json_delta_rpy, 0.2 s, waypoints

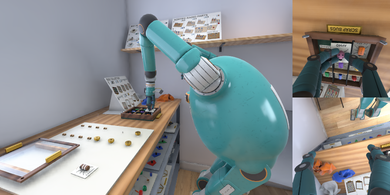R 291 -358 245, 0 0 -100, 0 100 0, 126, tips 0 -75 146, 12 74 147, -12 74 147. L 429 -1 60, 10 -10 -99, -19 97 -12, 11, tips 0 16 145, 12 -13 146, -12 -13 146. Base. Camera -43 822 299, 51 -84 -17, -86 -52 -3

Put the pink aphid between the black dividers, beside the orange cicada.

{"right": {"position": {"x": 0.1, "y": 0.1, "z": 0.3}}, "left": {"position": {"x": -1.3, "y": 0.5, "z": -3.0}, "grip": 0.00, "thumb": {"thumb_x": 0.0, "thumb_y": -4.8, "thumb_z": -1.6}, "index": {"index_x": 0.0, "index_y": 3.6, "index_z": -1.1}, "middle": {"middle_x": 0.0, "middle_y": 3.6, "middle_z": -1.1}}, "base": {"forward": -0.1, "left": 0.0, "turn_left": 0.0}}
